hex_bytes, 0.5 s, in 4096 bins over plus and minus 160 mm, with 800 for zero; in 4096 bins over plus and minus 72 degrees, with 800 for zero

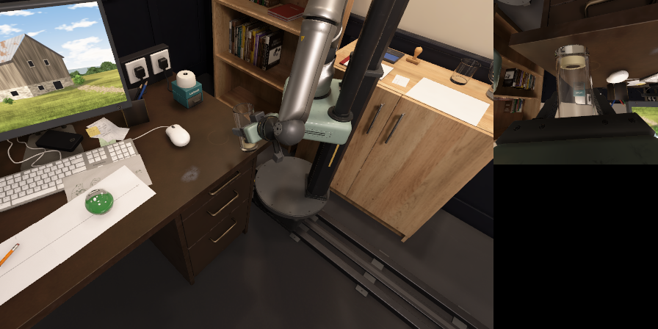R 29 562 675, -47 56 69, -79 8 -60, 62. Base. Camera 1418, 5 74 67, 100 -6 0

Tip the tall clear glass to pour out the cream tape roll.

877A7176D85CA2873487A800800800
